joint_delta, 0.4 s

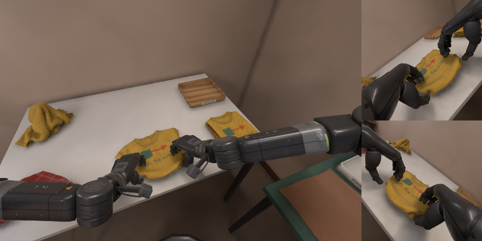R joints 92 36 -114 122 23 -39 83, 407 6 839, 5 26 -97, 75 63 20, 41, tips 15 19 124, 21 75 125, 4 74 125, -13 75 122, -27 77 109. L joints 62 56 -96 144 2 -82 101, 358 139 830, 22 -16 -96, -97 -4 -22, 40, tips 15 -19 124, 21 -74 125, 4 -74 125, -12 -75 122, -28 -77 109. Torso joints 258. Base. Head 0 42. Camera 110 1 1348, 69 0 -72, 0 -100 0

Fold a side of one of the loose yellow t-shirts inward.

R511499496500514500493501t500500500i500500500m500501500r500500500l500500500 L508505503499516508492499t500500499i501500500m500500500r500500500l500500500 B500500500 E499500
